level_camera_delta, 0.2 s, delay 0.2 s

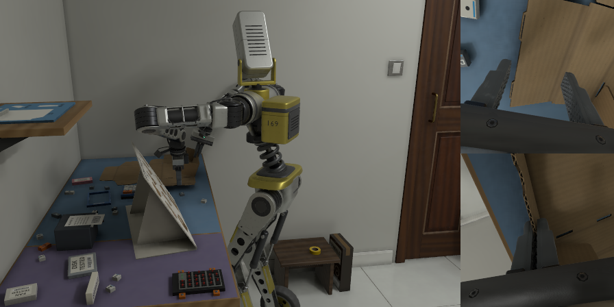R -175 630 2051, -34 94 -4, -93 -34 -12, 3. L -228 639 1743, -2 98 17, -13 -18 98, 60. Base. Camera 685, 0 29 96, 100 1 0

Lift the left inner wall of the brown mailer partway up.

R500506500500500499497 L497519501502500501500 B500500500
